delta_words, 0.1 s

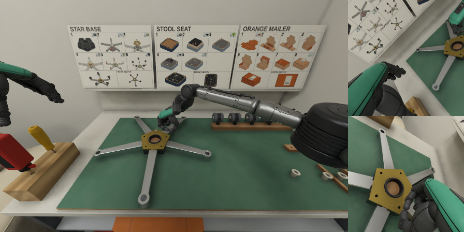R -28 350 412, 6 100 -4, -92 7 38, 0, tips 17 33 109, 21 46 103, 7 44 66, -10 41 59, -21 40 54. L -362 148 266, 1 100 0, -20 0 -98, 96, tips 15 12 123, 21 -106 124, 4 -106 125, -13 -107 122, -28 -104 102. Base. Head 0 20. Camera 433, 0 54 84, 100 0 0

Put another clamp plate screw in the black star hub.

R left 54 away 3 ccw 3 open 1t501510495i500500502m500500501r500500501l500500500 L right 0 B500500500
